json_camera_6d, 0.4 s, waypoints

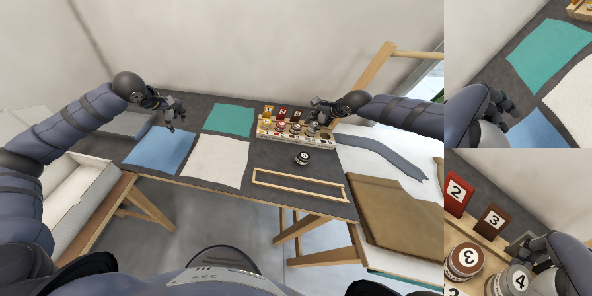R 419 -103 670, 1 61 79, 23 -77 60, 39, tips 14 19 124, 24 72 125, 6 74 125, -10 43 56, -22 42 51. L -171 -93 573, 0 64 77, -40 70 -59, 34, tips 15 -13 125, 15 -81 125, 6 -44 74, -10 -40 66, -22 -39 59. Base. Head 5 50. Camera 1392, 0 -64 -77
{"right": {"position": [0.419, -0.103, 0.670], "rotation": [-0.974, -0.173, 0.149, 0.228, -0.770, 0.596], "gripper": 0.039, "thumb": [0.014, 0.019, 0.124], "index": [0.024, 0.072, 0.125], "middle": [0.006, 0.074, 0.125], "ring": [-0.010, 0.043, 0.056], "little": [-0.022, 0.042, 0.051]}, "left": {"position": [-0.171, -0.093, 0.573], "rotation": [0.917, 0.304, -0.258, -0.399, 0.703, -0.588], "gripper": 0.034, "thumb": [0.015, -0.013, 0.125], "index": [0.015, -0.081, 0.125], "middle": [0.006, -0.044, 0.074], "ring": [-0.010, -0.040, 0.066], "little": [-0.022, -0.039, 0.059]}, "base": [0.000, 0.000, 0.000], "head": [0.086, 0.871]}

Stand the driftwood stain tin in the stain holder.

{"right": {"position": [0.419, -0.099, 0.675], "rotation": [-0.974, -0.173, 0.149, 0.228, -0.770, 0.595], "gripper": 0.024, "thumb": [0.016, 0.038, 0.120], "index": [0.023, 0.062, 0.123], "middle": [0.005, 0.064, 0.123], "ring": [-0.010, 0.043, 0.056], "little": [-0.022, 0.042, 0.051]}, "left": {"position": [-0.171, -0.093, 0.573], "rotation": [0.917, 0.304, -0.258, -0.399, 0.704, -0.588], "gripper": 0.034, "thumb": [0.015, -0.013, 0.125], "index": [0.015, -0.081, 0.125], "middle": [0.006, -0.044, 0.074], "ring": [-0.010, -0.040, 0.066], "little": [-0.021, -0.039, 0.059]}, "base": [0.000, 0.000, 0.000], "head": [0.088, 0.872]}
